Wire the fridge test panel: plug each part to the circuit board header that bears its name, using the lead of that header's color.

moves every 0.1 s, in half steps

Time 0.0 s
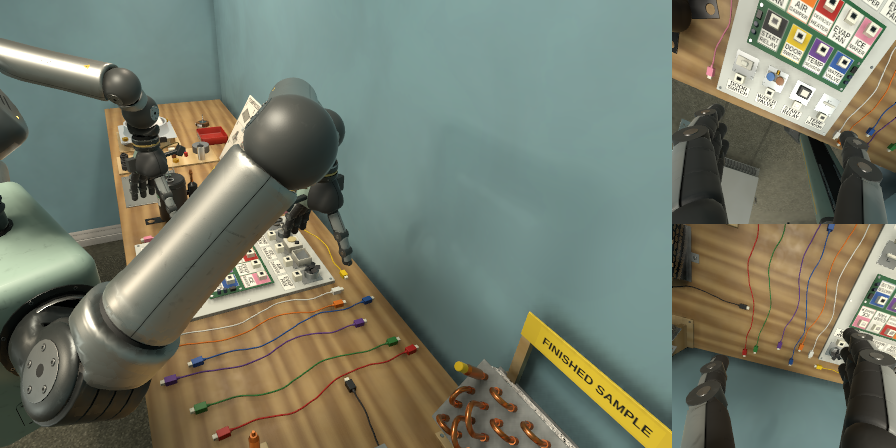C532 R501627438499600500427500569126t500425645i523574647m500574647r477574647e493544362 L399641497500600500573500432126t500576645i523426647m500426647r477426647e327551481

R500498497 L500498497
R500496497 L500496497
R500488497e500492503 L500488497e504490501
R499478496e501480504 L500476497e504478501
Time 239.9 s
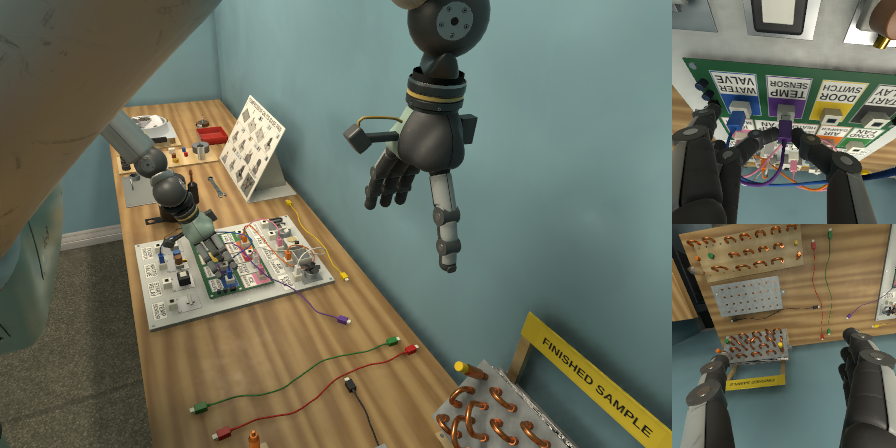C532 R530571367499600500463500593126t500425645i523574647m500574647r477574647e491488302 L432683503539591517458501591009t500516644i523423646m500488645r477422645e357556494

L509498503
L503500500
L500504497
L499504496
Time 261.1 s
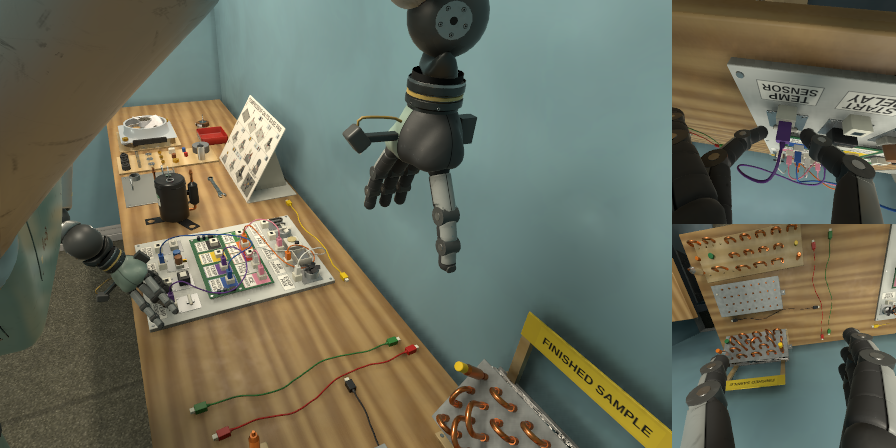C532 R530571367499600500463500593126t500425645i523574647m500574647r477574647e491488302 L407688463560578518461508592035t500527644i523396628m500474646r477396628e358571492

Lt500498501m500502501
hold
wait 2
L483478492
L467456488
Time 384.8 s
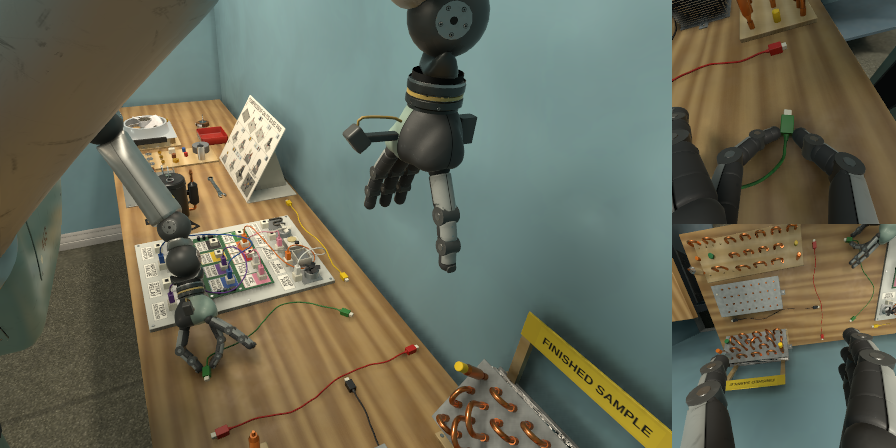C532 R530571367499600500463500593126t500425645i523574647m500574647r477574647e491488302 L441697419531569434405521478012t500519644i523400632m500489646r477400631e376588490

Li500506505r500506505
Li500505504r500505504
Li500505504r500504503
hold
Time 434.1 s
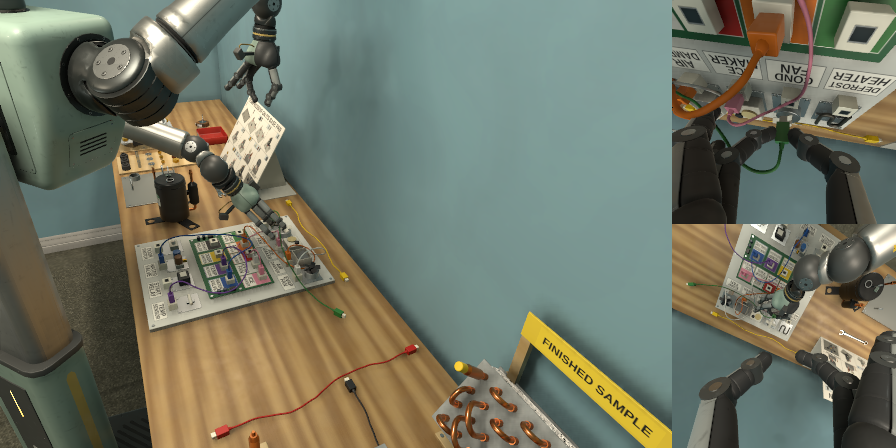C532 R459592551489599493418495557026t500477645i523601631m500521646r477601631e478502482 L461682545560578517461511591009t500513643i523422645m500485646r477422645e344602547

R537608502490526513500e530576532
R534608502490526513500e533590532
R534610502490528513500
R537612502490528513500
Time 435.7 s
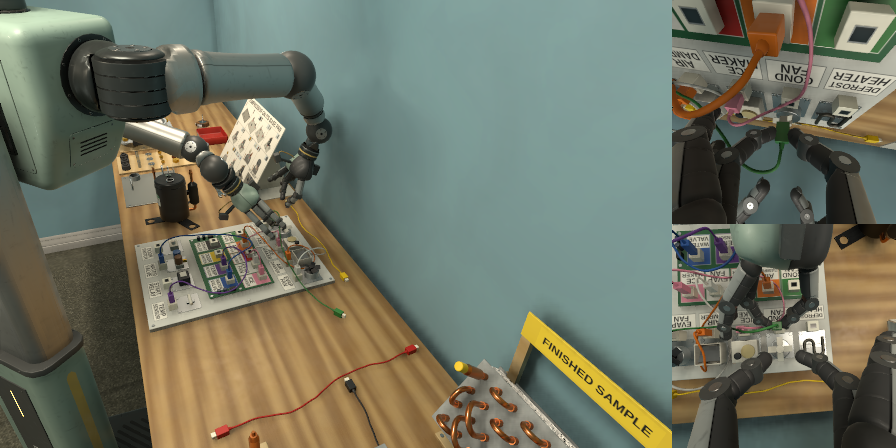C532 R473666551459590486458495591026t500477645i523601631m500521646r477601631e483559497 L461682545560578517461511591009t500513643i523422645m500485646r477422645e344602547

R497500497500500500500
hold
hold
hold
hold
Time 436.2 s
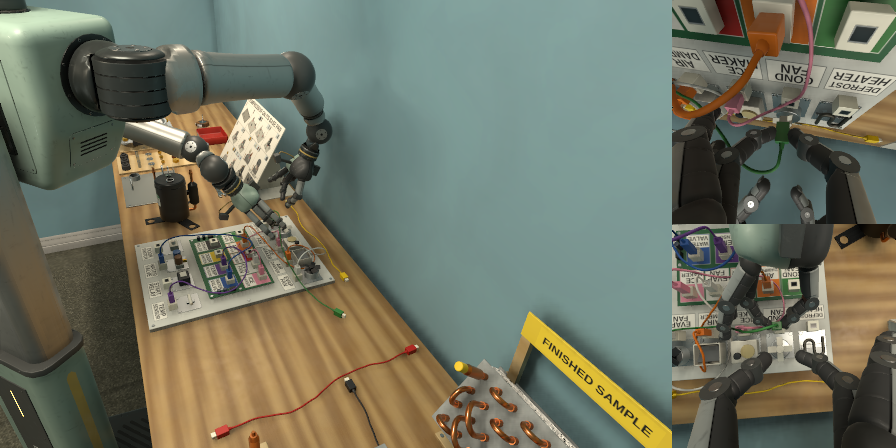C532 R473666551459590486458495591026t500477645i523601631m500521646r477601631e482560498 L461682545560578517461511591009t500513643i523422645m500485646r477422645e344602547

hold
R493496499 L494498500
hold
L494498500
R494496497
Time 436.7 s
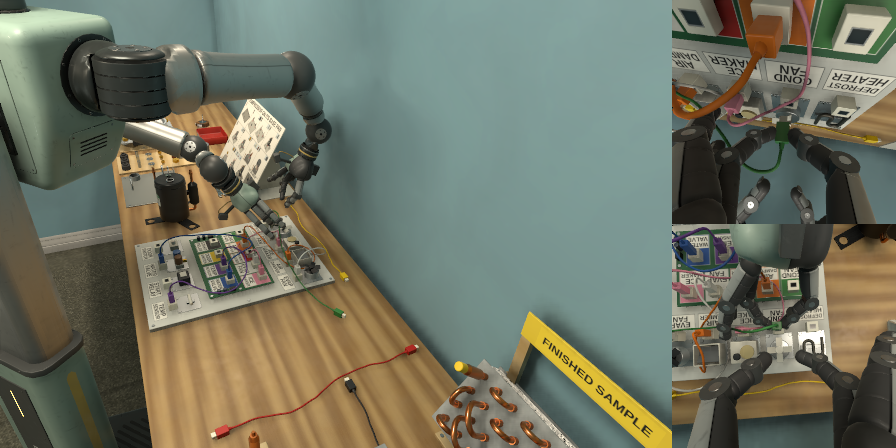C532 R473666552459590486458495591026t500477645i523601631m500521646r477601631e482559498 L460682545560578517461511591009t500513643i523422645m500485646r477422645e344602547

hold
hold
L500502500504500504500
R497498497 L504506501509500508500
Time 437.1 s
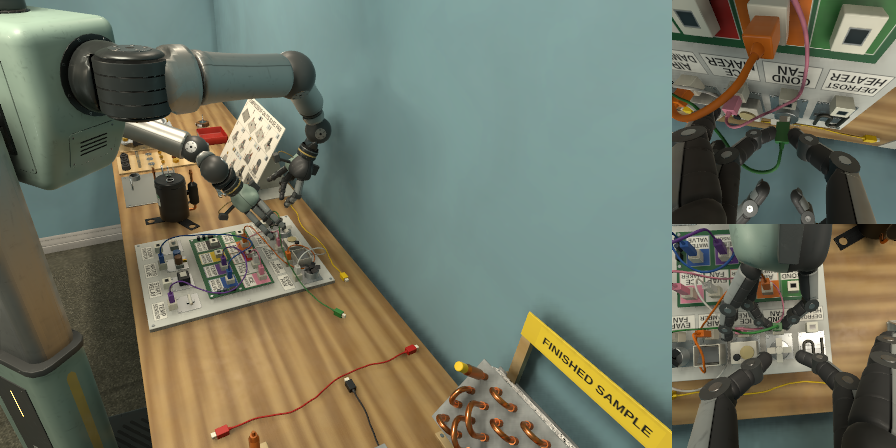C532 R473666552459590486458495591026t500477645i523601631m500521646r477601631e482559498 L460682546559579517461509591009t500513643i523422645m500485646r477422645e344602547

L507510501511502508500
L504516504511502508500
R496500496 L499514499
R494504494 L490510496
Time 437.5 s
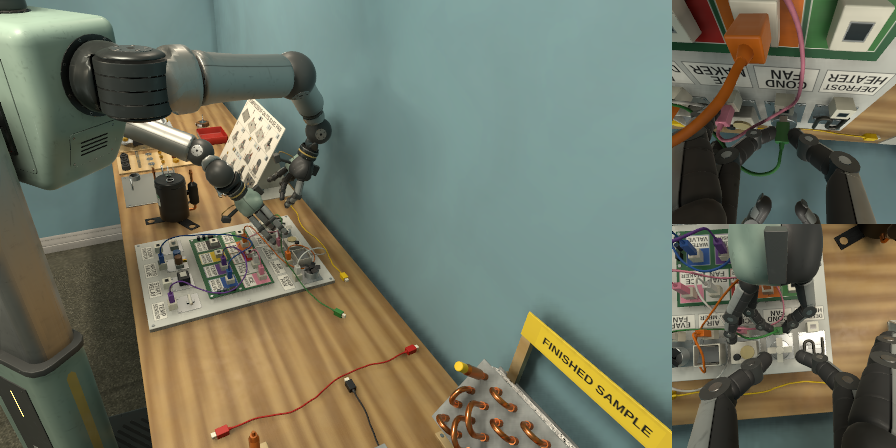C532 R473666551459590486458495591026t500477645i523601631m500521646r477601631e483559497 L462685546555581522461501592009t500513643i523422645m500485646r477422645e349601545

R491512494 L487504496
R489518492 L491500497
R487524490 L496500499
R490528490 L499502499
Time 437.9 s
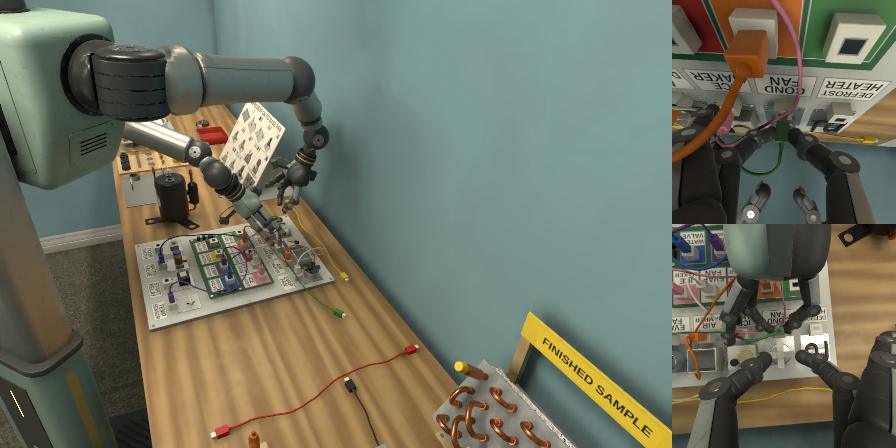C532 R471671550459590486458495591026t500477645i523601631m500521646r477601631e482562497 L460686546555580522461501592009t500513643i523422645m500485646r477422645e348602545

R489528489 L499504499
R487528487 L499506499
R489526489 L496508499501500499500
R490524490 L496510499t500478489m500538477
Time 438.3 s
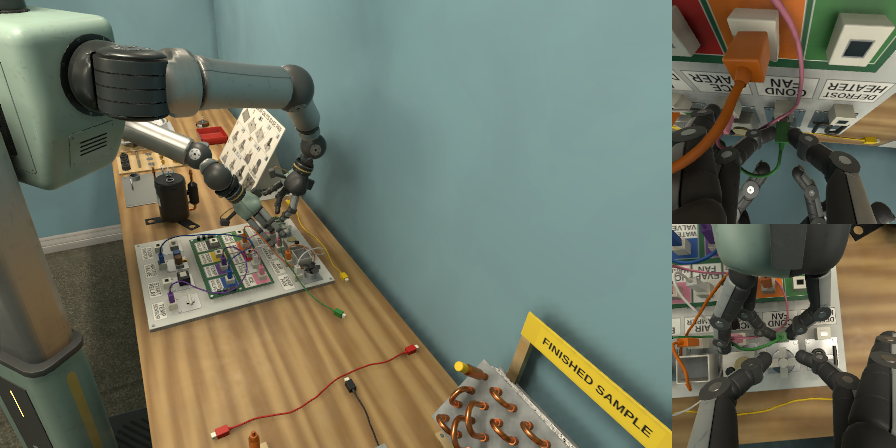C532 R469677548459590485458495591026t500477645i523601631m500521646r477601631e482566497 L461687546556580523461501592009t500512643i523422645m500485646r477422645e348602545

R491516494 L494512500500500494500t500474485m500543470
R493510496 L494514500500500492500t500470481m500548463
R496506496 L493514502500500494500t500467478m500552456
Lt500465475m500554450
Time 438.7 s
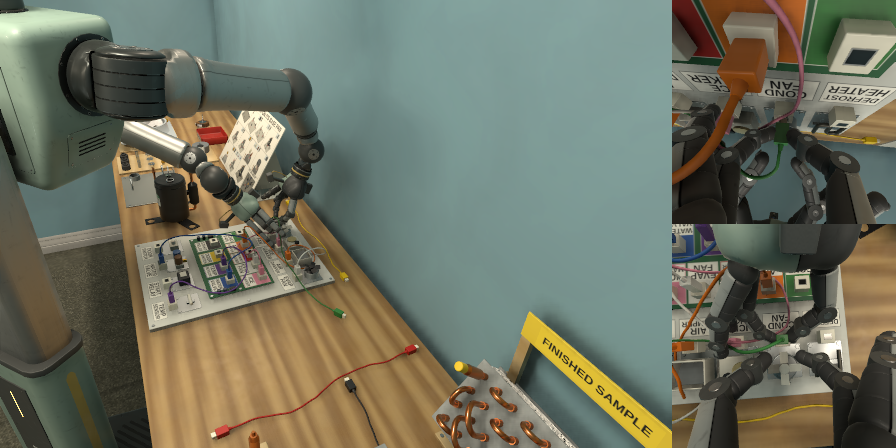C532 R468680547459590485458495591026t500477645i523601631m500521646r477601631e481568497 L460688546560577523461503592008t500511642i523422645m500485646r477422645e346603545

Lt500464473m500556446
hold
Lt500465474
hold
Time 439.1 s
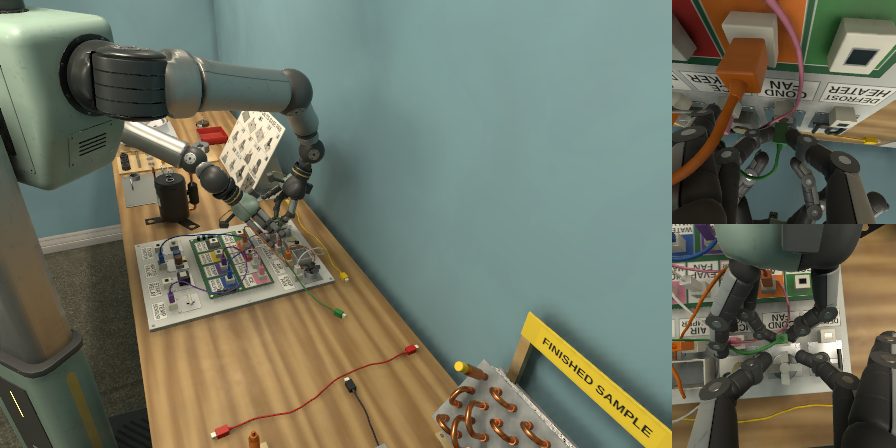C532 R468680547459590486458495591026t500477645i523601631m500521646r477601631e481568497 L460688546560577522461503592007t500510641i523422645m500485646r477422645e346603545

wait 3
R500498500
hold
hold
R493500499496500499500i500502498m500499500r500502498
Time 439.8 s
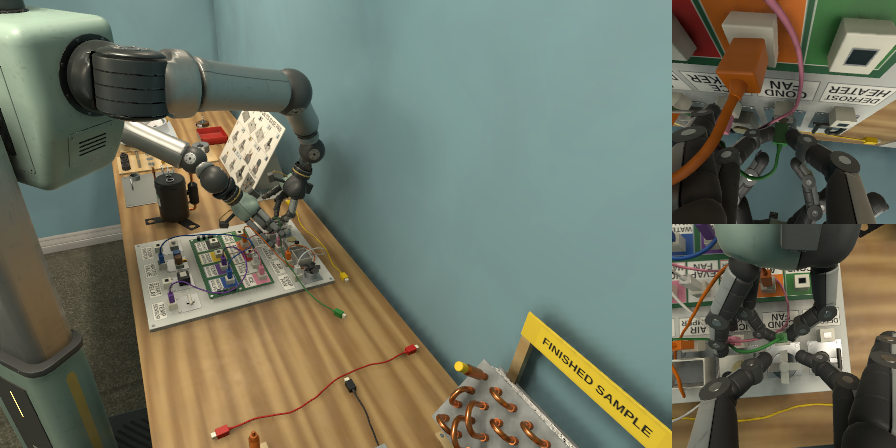C532 R469680547459590486458495591026t500477645i523601631m500521646r477601631e481568497 L460688546560577522461503592007t500510641i523422645m500485646r477422645e346603545

R487502496493500496500t500504500m500496500
R483502495491500494500m500495500
R483502492490500496500t500504500m500495500
R483502492490500496500t500504500
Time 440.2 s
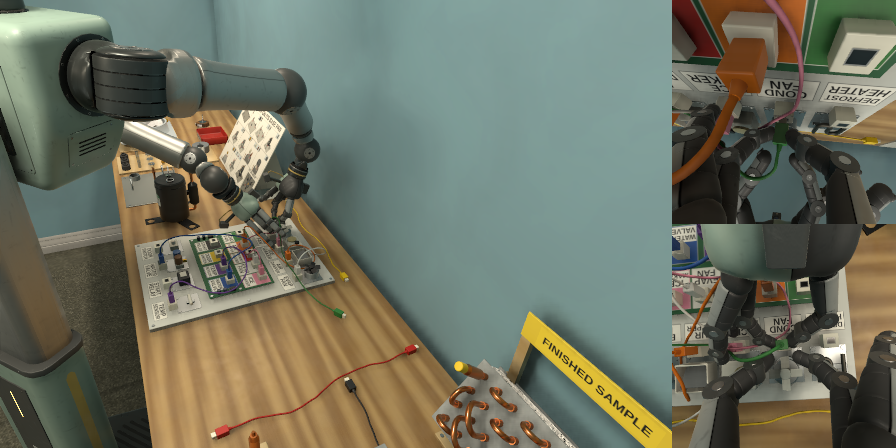C532 R466680547461590480458502591018t500480645i523600632m500517646r477600632e477569500 L460688546560577522462503592007t500510641i523422645m500484646r477422645e346603545

R484502493491500494500t500510497i500502499m500484494r500502499
R489500495493500496500t500501500i500503497m500499500r500503497
R493500496t500503499i500502498m500496499r500502498
Rt500498502i500502498m500507503r500502498
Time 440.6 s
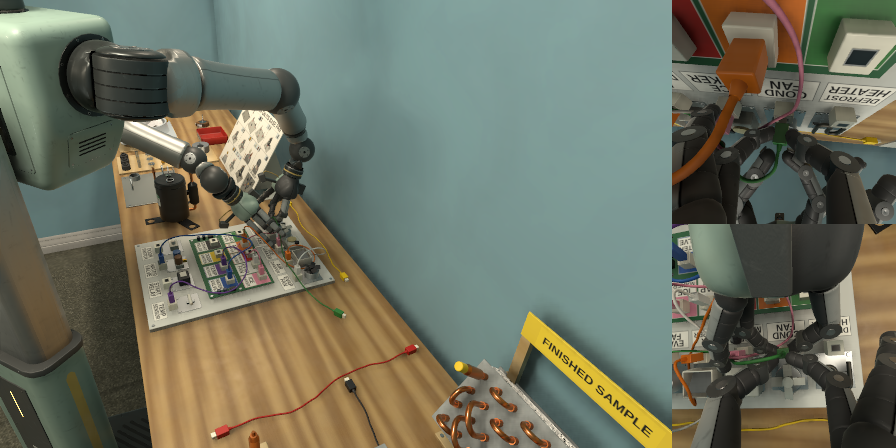C532 R464681546464590476458508590006t500485644i523601630m500509645r477601630e474570502 L460688546560577522462503592007t500510641i523422645m500484646r477422645e346603545

R497498497t500499501
hold
hold
R499498499499500499500
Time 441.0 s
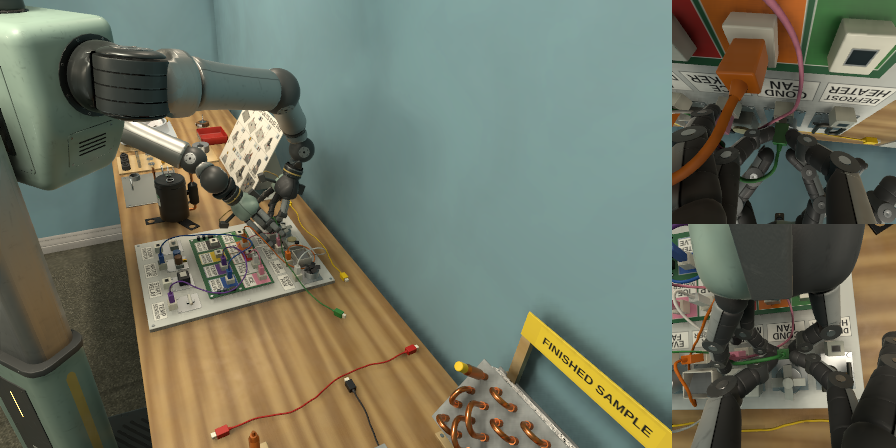C532 R464681545463590475458508590012t500484645i523603629m500514646r477603629e474570502 L460688546560577522462503592007t500510641i523422645m500484646r477422645e346603545

hold
hold
R497500497t500501500m500499500
R496502496t500504500m500496500
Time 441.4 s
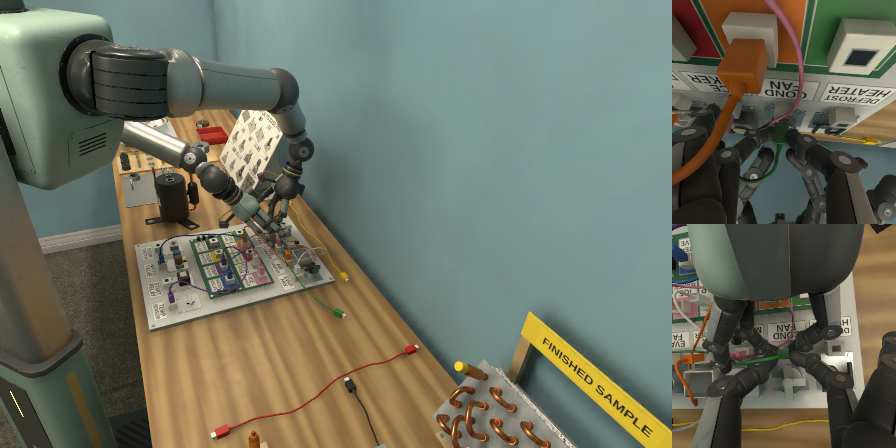C532 R463681545464590475458508590011t500484645i523603629m500513646r477603629e474570503 L460688546560577522462503592007t500510641i523422645m500484646r477422645e346603545

Rt500501500m500499500
R499502496t500511496i500497502m500483493r500497502
R499504496t500501500i500500501m500499500r500500501 L497510500
R497504497t500503499m500495498
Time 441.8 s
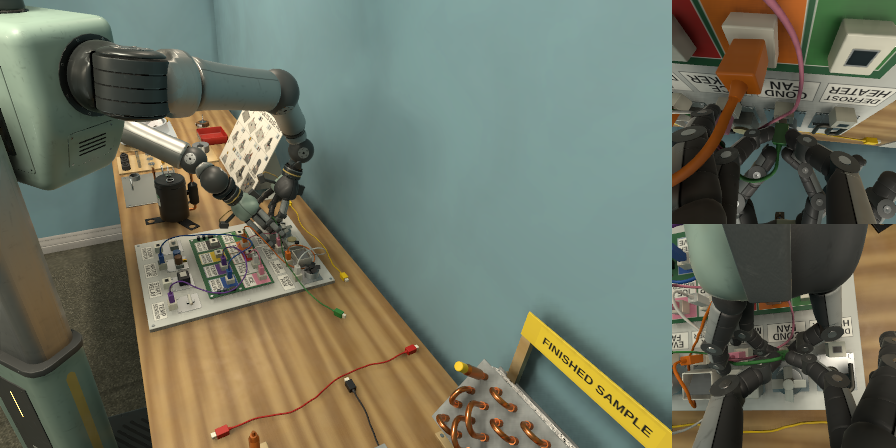C532 R463682545464590475458508590003t500488644i523601630m500509646r477601630e474570502 L460688546560577522461503592007t500510641i523422645m500484646r477422645e346604545

R497508497t500515493i500498502m500477488r500498502 L494512500499500499500
R499512499t500526485i500494505m500462473r500494505 L496516501499500496500
R500516497t500528483i500494505m500460470r500494505 L494516503
R500518494t500526484i500494505r500494505 L494516500499500501500
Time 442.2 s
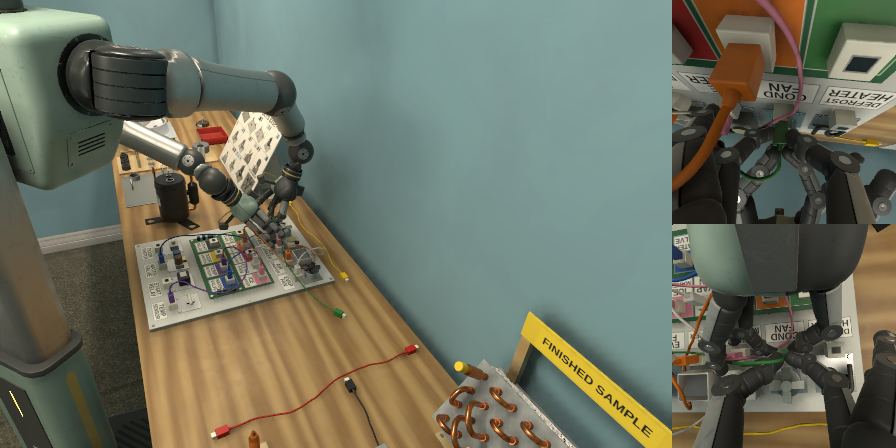C532 R463683546464590475458508590000t500491642i523597634m500508645r477597634e472571503 L460689546562576521462505592007t500510641i523422645m500484646r477421644e345604545

R501520493t500524485i500494505m500461471r500494505 L497518500
R501518493t500524486i500493505r500493505 L497514500
R501520493i500493504r500493504 L496514501501498501500
R501522493t500525485i500494504m500460470r500494504
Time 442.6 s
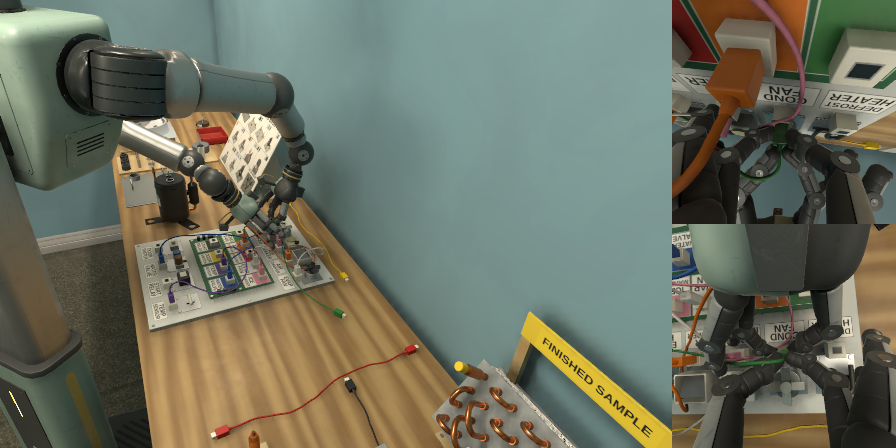C532 R463684546463590476458507590000t500491642i523588640m500509645r477588640e471573503 L460689546562576521461507592007t500510641i523422645m500484646r477421644e345605544

Ri500493504r500493504
Ri500493504r500493504
Ri500496502r500496502 L497514500
Ri500497501r500497501
Ri500497501r500497501
hold
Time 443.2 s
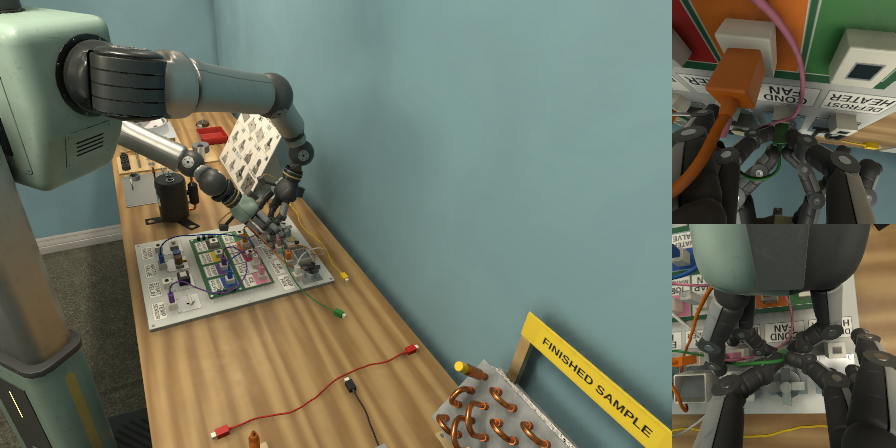C532 R463684546463590476458507590000t500491642i523581644m500508645r477581644e471573503 L460689546562576521461506592007t500510641i523422645m500484646r477421644e345605544

Ri500497501r500497501
hold
Rt500524485
R501514493t500516491i500506497m500470481r500506497 L497510500
R501508493t500500499i500514492m500493495r500514492 L497504500
R501504493t500487503i500519489m500510501r500519489 L497500500
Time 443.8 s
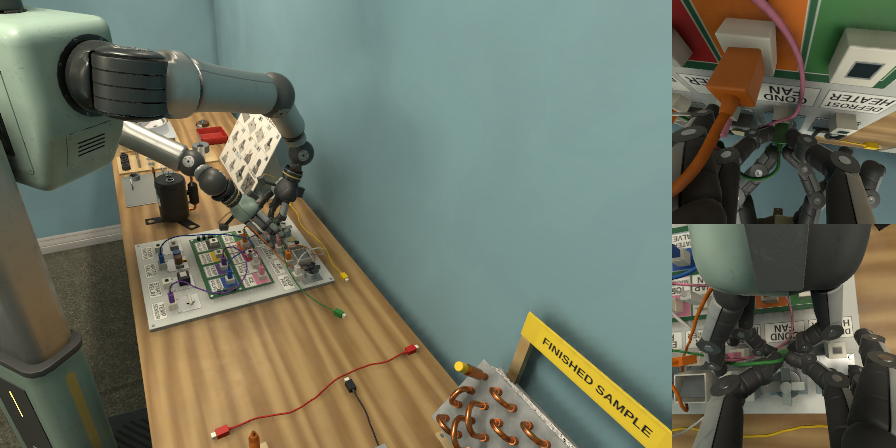C532 R463684546463590475458507590000t500490642i523583642m500509645r477583642e472573503 L460689546562576521461506592007t500510641i523422645m500484646r477421644e345605544

R501500493t500486503i500515490m500514502r500515490 L497498500
R498496493t500485503i500511492m500515503r500511492
R494494494i500507494m500514503r500507494
R494494494t500492501i500505496m500513502r500505496
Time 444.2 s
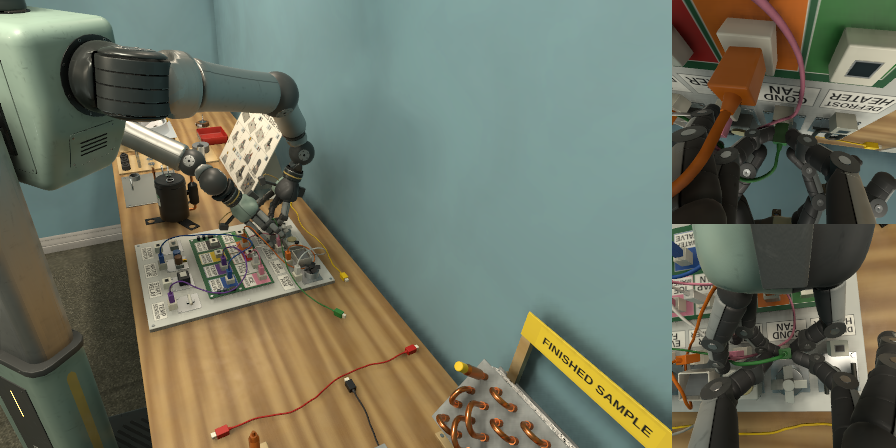C532 R464683545464590475458508590021t500478645i523600631m500517645r477600631e473572503 L460689546561576521461506592008t500510641i523422645m500484646r477421644e345605545

R497494497t500494501m500512502
R511490505m500511502 L497498500
R526482514m500509502
R523454511501498499500t500502500m500500501
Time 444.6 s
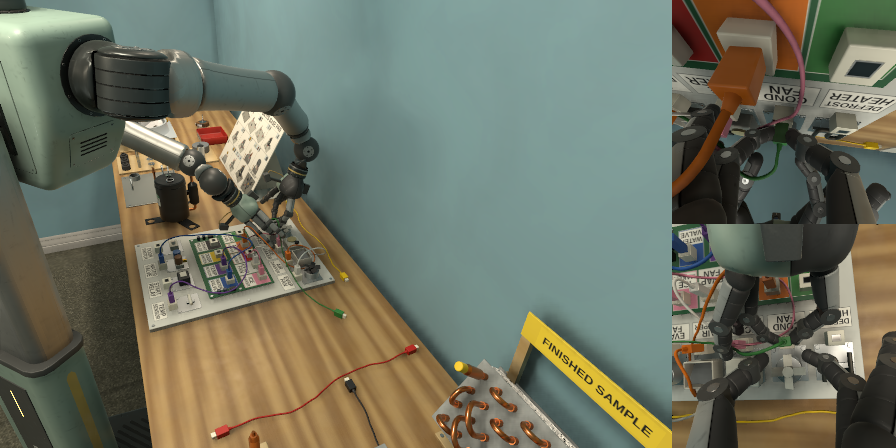C532 R467681547464590475458508590037t500473645i523603629m500528647r477603629e471571504 L460689546561576521461506592007t500510641i523422645m500484646r477421644e345605545

R509424503504496499500t500504499m500494499
R501398496504494499500m500493499
R494388492503492497500m500495499e537414482
R489382495504490496500e529410481
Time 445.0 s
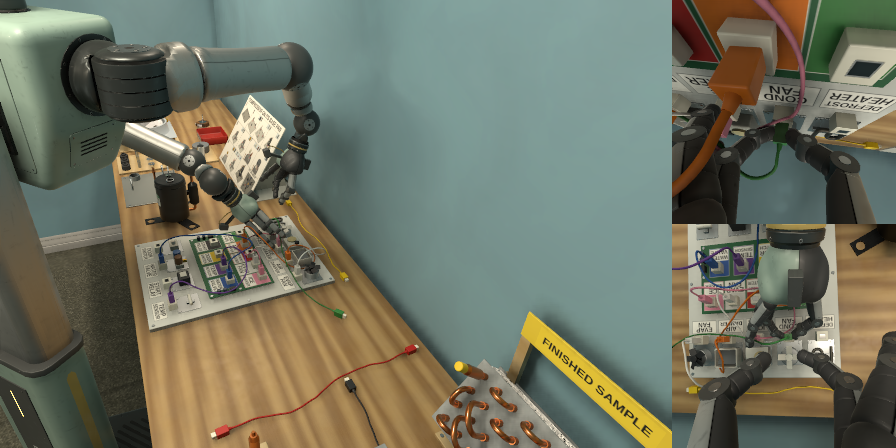C532 R468658547467591476453506588028t500476645i523603629m500523647r477603629e481555500 L460689546561576521461506592007t500510641i523422645m500484646r477421644e345604545

R486386497506488494500t500501500
R482386499508482494500m500499500
R476384502510478493500
R472386500511476491500
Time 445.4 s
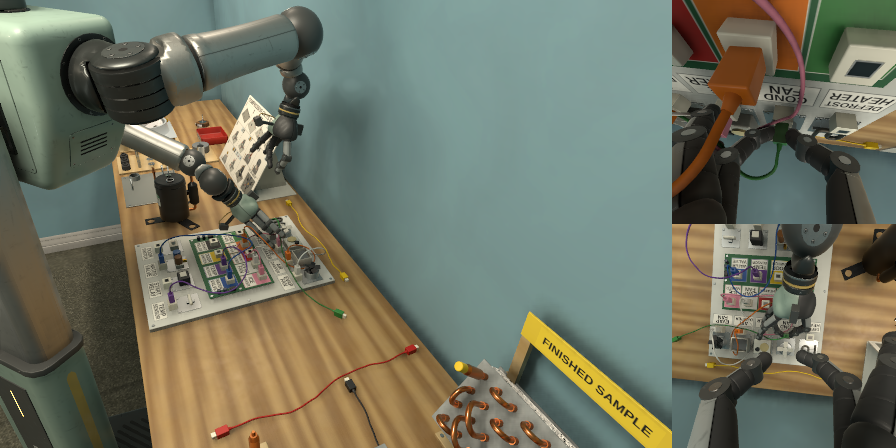C532 R465634548475595479442502581027t500477645i523603629m500522647r477603629e486537494 L460689546561576521461506592007t500510641i523422645m500484646r477421644e345604545

R472388500511474491500e490424487
R470386502513472490500e481412485
R470386502513474490500e474406481
R469386500514474491500e471414481
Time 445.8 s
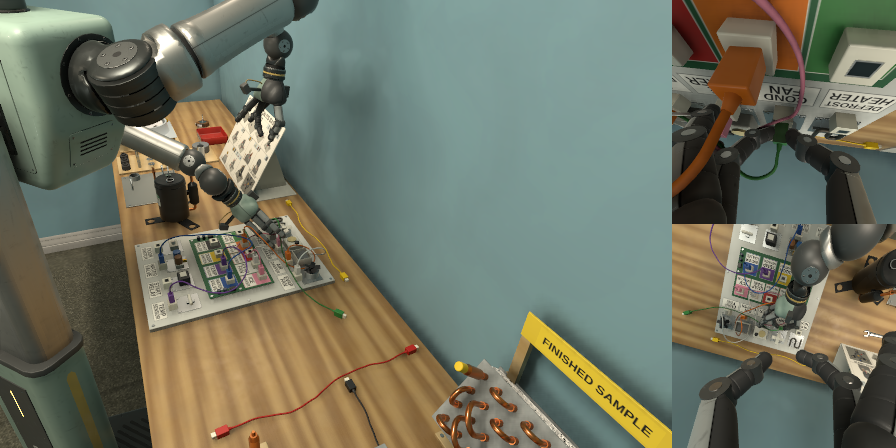C532 R460612549485598484429500570026t500477645i523603629m500521647r477603629e483518489 L460689546561576521461506592007t500510641i523422645m500484646r477421644e345604545

R470386502514474491500e466416478
R472388500511474491500e459416477
R472390500511474491500e457424478
R472396500511476491500e461436477
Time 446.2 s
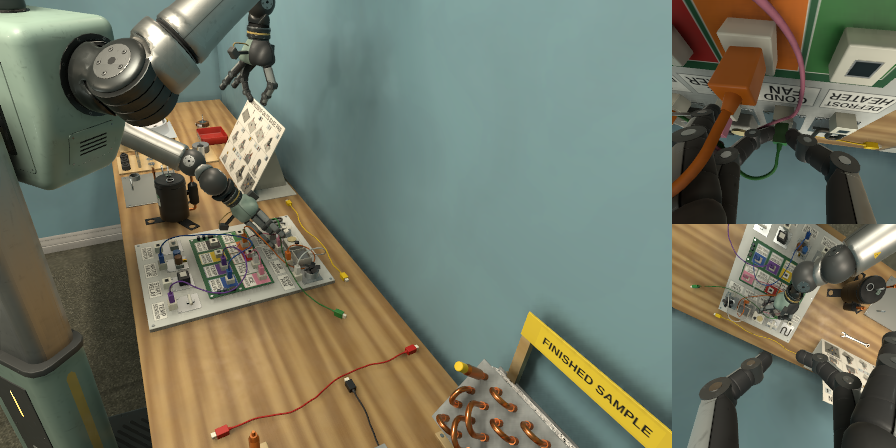C532 R454586549494600493415499552026t500477645i523603629m500521647r477603629e476500482 L460689546561576521461506592007t500510641i523422645m500484646r477421644e345604545

R475408500511478491500e456436474
R482430502508484494500e459450479
R486452500504490496500 L496496501
R492472500503494497500
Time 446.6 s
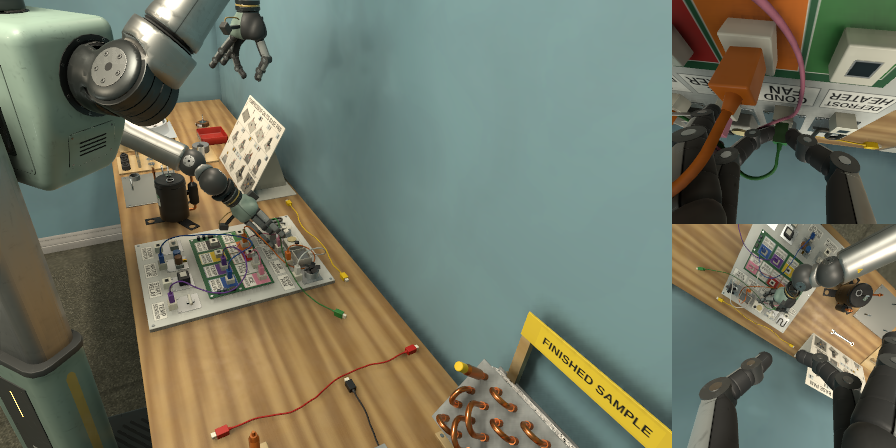C532 R451572550499600498410500543026t500477645i523603629m500521647r477603629e469489477 L460689546561576521461506592007t500510641i523422645m500484646r477421644e345605545

R494484500501496499500
R494490497
R494494497501498499500
hold
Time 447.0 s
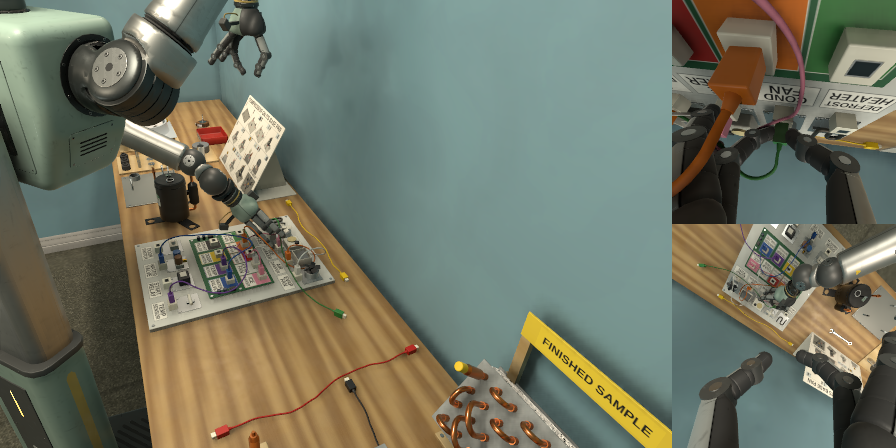C532 R451570550500600499409500541026t500477645i523603629m500521647r477603629e468488476 L460689546561576521461506592007t500510641i523422645m500484646r477421644e345604545

R496498499500500500500
hold
hold
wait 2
R494500497
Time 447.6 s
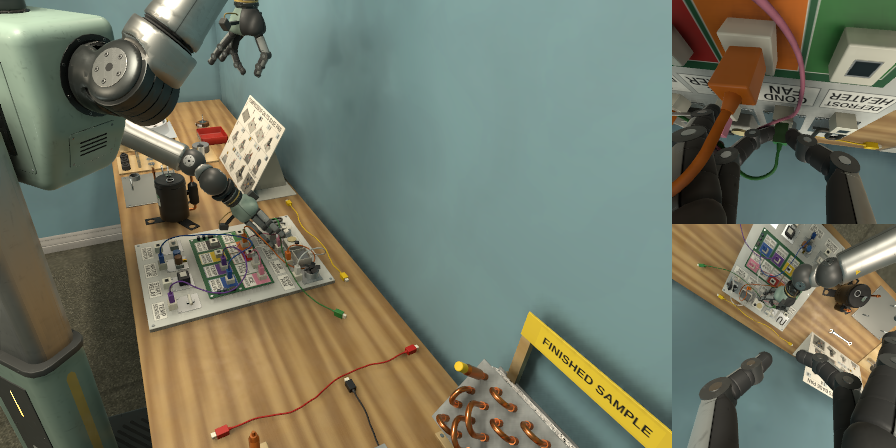C532 R451570550499600499409500541026t500477645i523603629m500521647r477603629e468488476 L460689546561576521461506592007t500510641i523422645m500484646r477421644e345604545

R493500499
hold
hold
hold
Lt500495496i500487493m500530483r500488493
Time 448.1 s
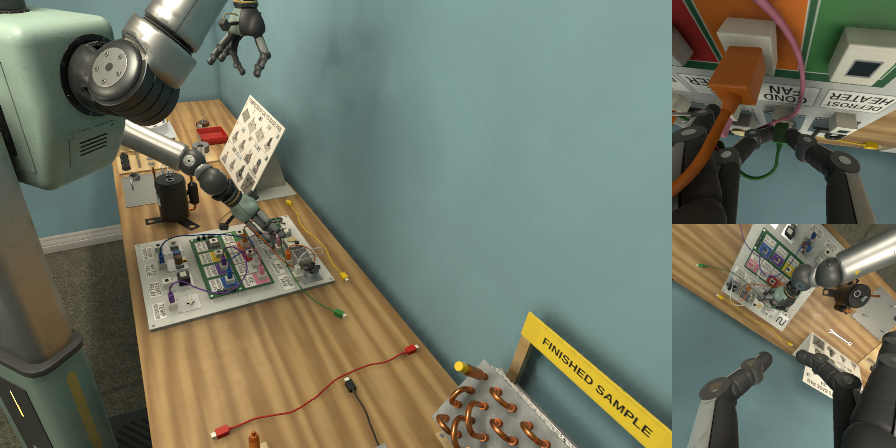C532 R451570550499600499409500541026t500477645i523603629m500521647r477603629e468488476 L460689546561576521461506592008t500510641i523422645m500484646r477421644e345604545

Lt500523499i500476485m500488499r500478486
L496496501t500524498i500477484m500486498
Lt500524497r500485489
R496498499 Lt500506501m500488501
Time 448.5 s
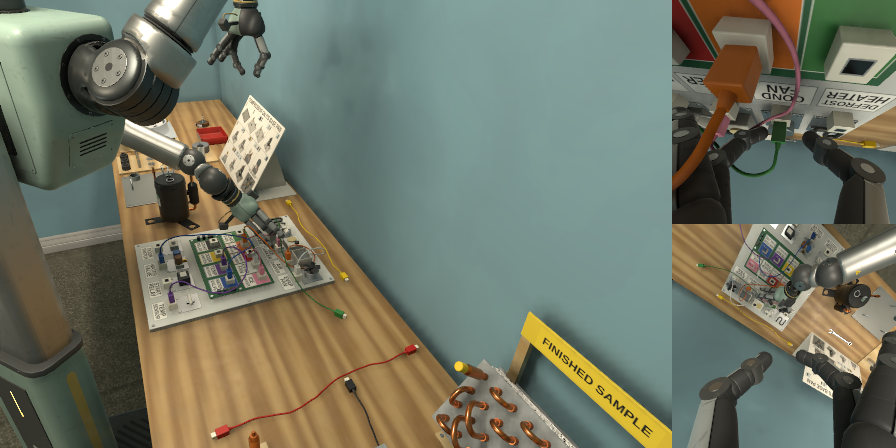C532 R451570550499600499409500541026t500477645i523603629m500521647r477603629e468488476 L460689546561576522461505592038t500530640i523400632m500474644r477400631e345604545

Lt500496504m500499502r500497497
Lm500503502
Lt500494504m500505501
Lt500497502m500504500
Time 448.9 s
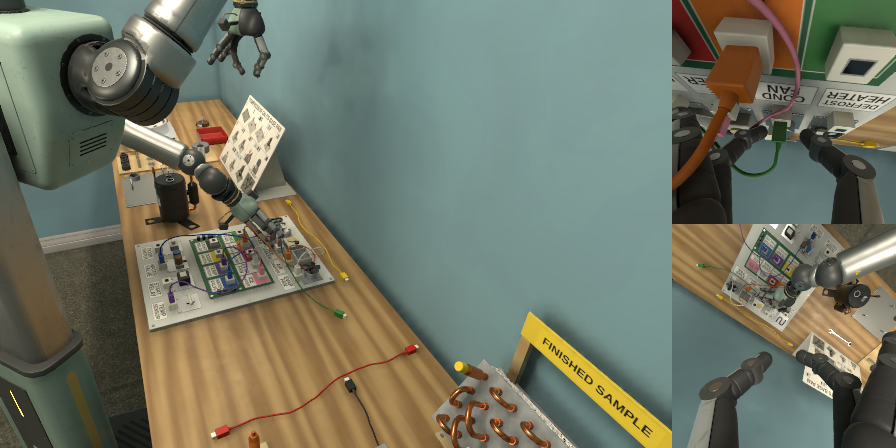C532 R451570550499600499409500541026t500477645i523603629m500521647r477603629e468488476 L460689546561576522461505592036t500527643i523401632m500473647r477397628e345604545

hold
hold
hold
L490476496
L484452493
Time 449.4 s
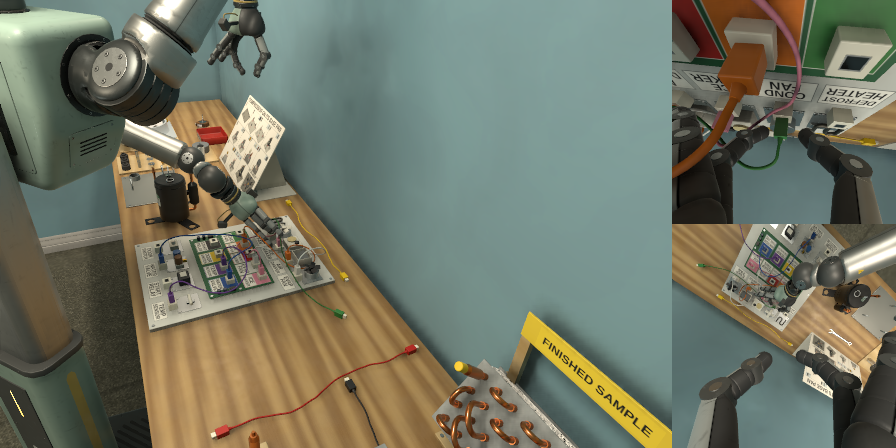C532 R451570550499600499409500541026t500477645i523603629m500521647r477603629e468488476 L459686546561576522461505592033t500526644i523401632m500475646r477397628e344604546

L479436493e476476527
L474430492
L477428492
L477432492500502500500
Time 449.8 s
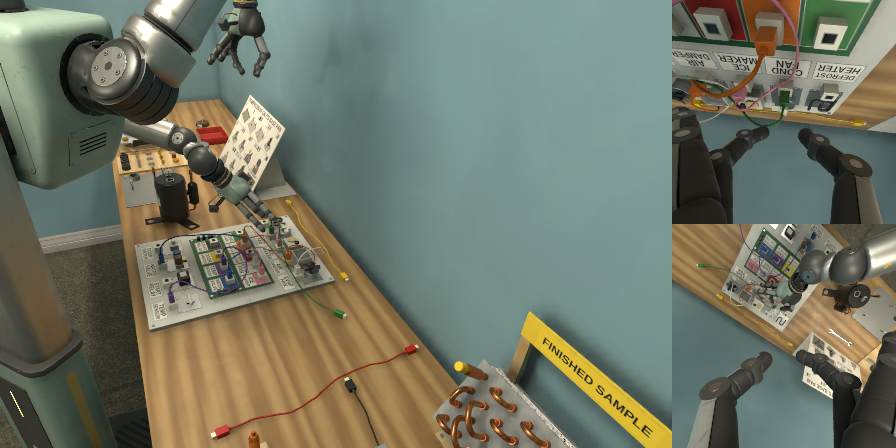C532 R451570550499600499409500541026t500477645i523603629m500521647r477603629e468488476 L454671544561576522461505592033t500526644i523401632m500475646r477397628e338599551

L480440495
L484454493
L491474494
hold
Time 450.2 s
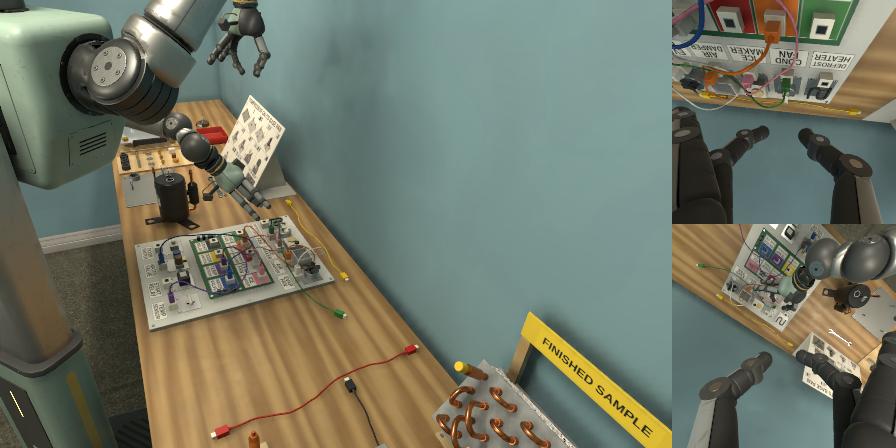C532 R451570550499600499409500541026t500477645i523603629m500521647r477603629e468488476 L452663543561576521462506592033t500526644i523401632m500475646r477397628e334597554

L497498500
hold
hold
B498496494
B494488485
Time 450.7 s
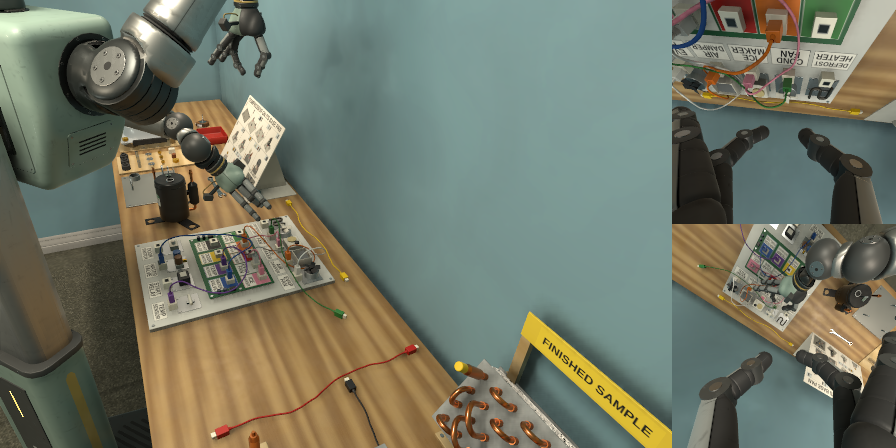C532 R451570550500600499409500542026t500477645i523603629m500521647r477603629e469488475 L452663543561576520462506592033t500526644i523401632m500475646r477397628e335597554

B489478474
B484470463
B479463452
B475457445
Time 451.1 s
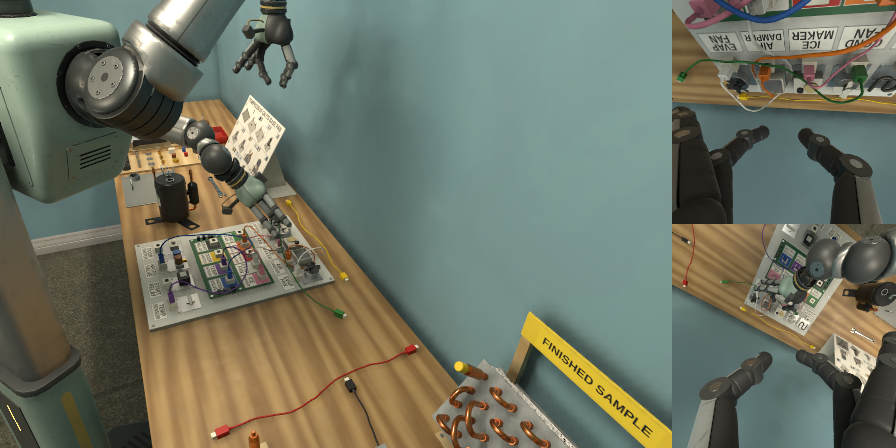C532 R470571529500600499414500551026t500477645i523603629m500521647r477603629e480488452 L470663522563576514472506596033t500526644i523401632m500475646r477397628e355597545

B472450437
B469446432
B467444427
B466442424
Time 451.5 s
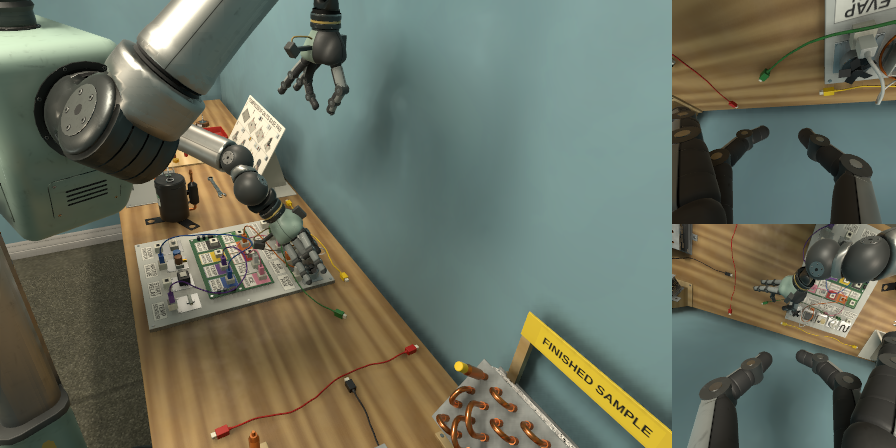C532 R503570477499600499428500569026t500477645i523603629m500521647r477603629e494488407 L502663470565576499495506600033t500526644i523401632m500475646r477397628e390597523

B465441423
B465441423
B466443426
B469446430
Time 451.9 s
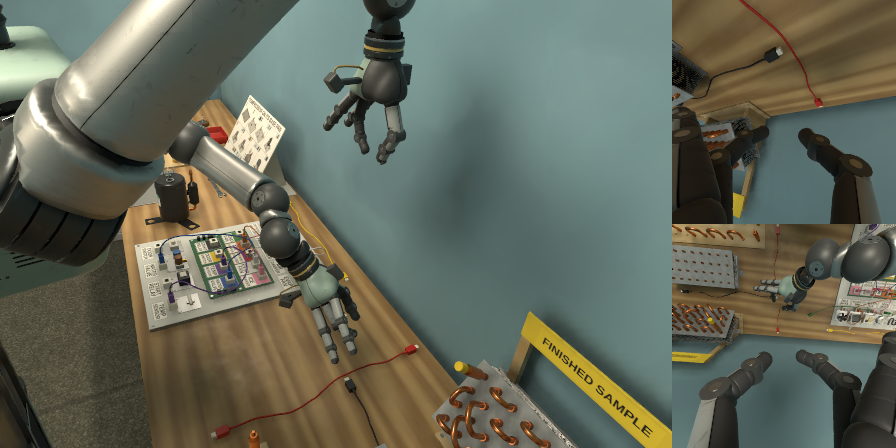C532 R524570418499600500446499584026t500477645i523603629m500521647r477603629e498488353 L521663412563576485517505598033t500526644i523401632m500475646r477397628e423597490

B471450435
B474455442
L496498507 B478461449
B483468459
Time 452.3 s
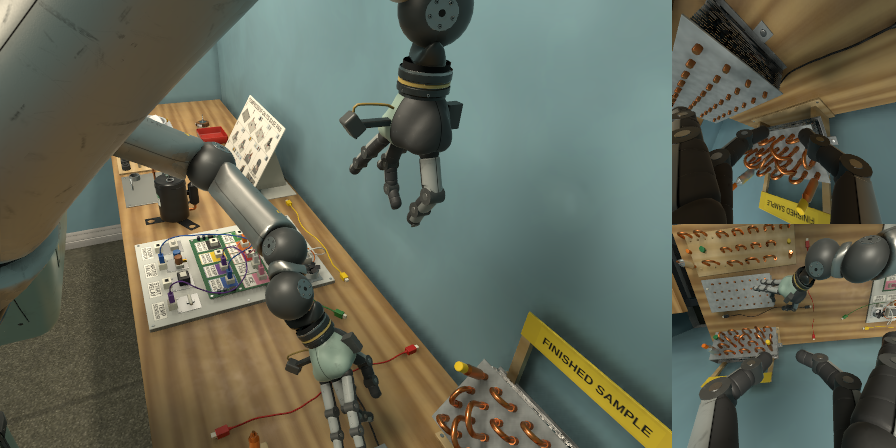C532 R529570378499600500459500591026t500477645i523603629m500521647r477603629e493488312 L525663372560576476532505595033t500526644i523401632m500475646r477397628e444597459

B487476469
B492484480
B496493490
hold
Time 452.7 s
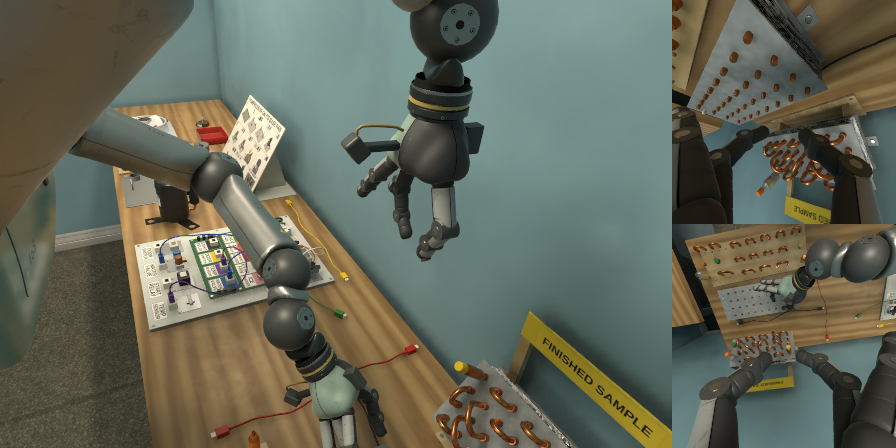C532 R529570360499600500465499594026t500477645i523603629m500521647r477603629e489488297 L525663355558576472538505592033t500526644i523401632m500475646r477397628e450597447

hold
hold
hold
hold
